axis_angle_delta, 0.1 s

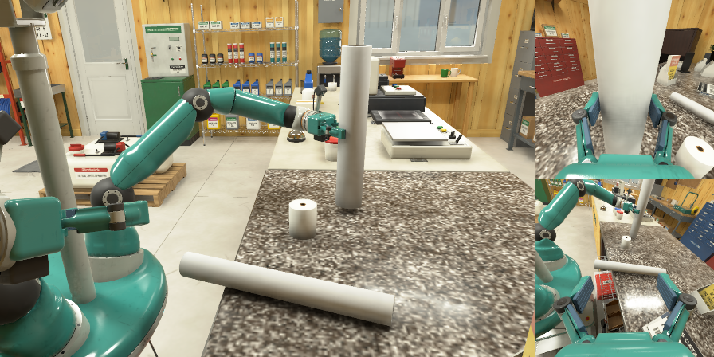R 350 -314 290, 33 89 -31, 94 -27 23, 96. L 680 329 226, 72 -70 0, -70 -72 -1, 70. Camera 584 -705 491, -12 93 -36, 99 11 -3

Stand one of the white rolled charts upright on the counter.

right position: 0.0 0.0 0.0; rotation: 0.17 -0.92 -0.35 0.1
left position: 0.0 -0.1 -0.7; rotation: -0.42 0.82 -0.39 0.2; gripper: 6.1
